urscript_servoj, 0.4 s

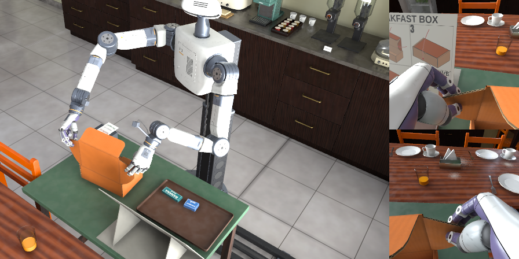R joints 89 18 -121 62 91 -15 62, 731 -18 193, 0 53 -85, 100 3 2, 0, tips 14 42 124, 23 53 125, 7 56 126, -10 40 62, -21 40 56. L joints 14 19 -8 112 1 -79 73, 595 265 191, 41 -34 -85, -65 -76 0, 0, tips 14 -41 124, 23 -51 125, 6 -56 125, -10 -40 61, -21 -40 55. Torso joints 805. Base. Camera 1167 1436 1445, -48 -62 -62, -82 57 7
servoj([1.5576, 0.3058, -2.1055, 1.0838, 1.5905, -0.2604, 1.0827]) # right
rq_move(255) # right
set_thumb([0.014, 0.042, 0.124]) # right
set_index([0.023, 0.053, 0.125]) # right
set_middle([0.007, 0.056, 0.126]) # right
set_ring([-0.010, 0.040, 0.062]) # right
set_little([-0.021, 0.040, 0.056]) # right
servoj([0.2381, 0.3362, -0.1396, 1.9551, 0.0215, -1.3775, 1.2739]) # left
rq_move(255) # left
set_thumb([0.014, -0.041, 0.124]) # left
set_index([0.023, -0.051, 0.125]) # left
set_middle([0.006, -0.056, 0.125]) # left
set_ring([-0.010, -0.040, 0.061]) # left
set_little([-0.021, -0.040, 0.055]) # left
set_torso([0.805])
set_base([0.000, 0.000, 0.0000])

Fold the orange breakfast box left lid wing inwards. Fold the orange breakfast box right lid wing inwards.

servoj([1.5533, 0.3416, -2.0480, 1.2983, 0.8250, -0.5011, 1.9775]) # right
set_thumb([0.017, 0.060, 0.117]) # right
set_index([0.022, 0.047, 0.122]) # right
set_middle([0.005, 0.044, 0.121]) # right
set_ring([-0.010, 0.040, 0.058]) # right
set_little([-0.021, 0.040, 0.053]) # right
servoj([0.2536, 0.2159, -0.2221, 1.9699, -0.2567, -1.5210, 1.4704]) # left
set_thumb([0.018, -0.058, 0.117]) # left
set_index([0.021, -0.044, 0.121]) # left
set_middle([0.005, -0.045, 0.120]) # left
set_ring([-0.010, -0.041, 0.058]) # left
set_little([-0.021, -0.040, 0.053]) # left
set_base([0.000, 0.000, -0.0001])
